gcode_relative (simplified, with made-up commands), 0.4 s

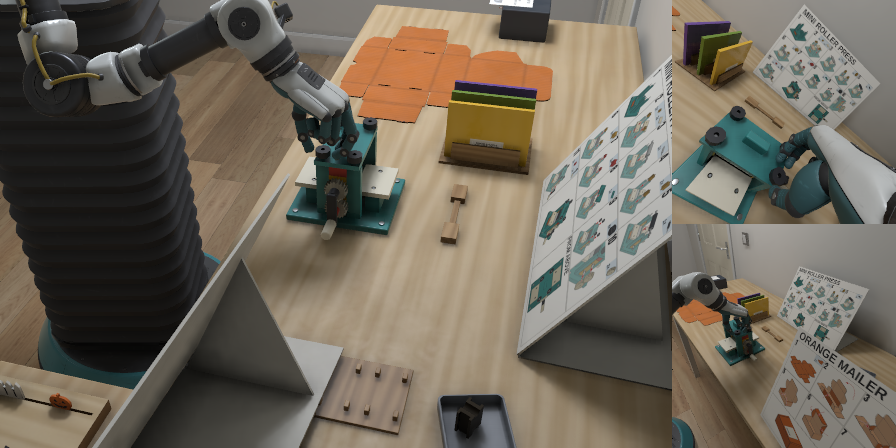R 483 -391 137, -1 -1 -100, 97 -26 -1, 30, tips 15 24 124, 24 69 125, 6 70 125, -10 41 64, -21 39 58. Base. Camera 522 -1341 720, -2 79 -61, 100 1 -1

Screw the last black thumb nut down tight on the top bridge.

G91 G1 X-0.9 Y1.0 Z0.8 A-0.2 B-0.2 C42.6 S30.0
M100 (ring) 0.1 -0.4 1.1
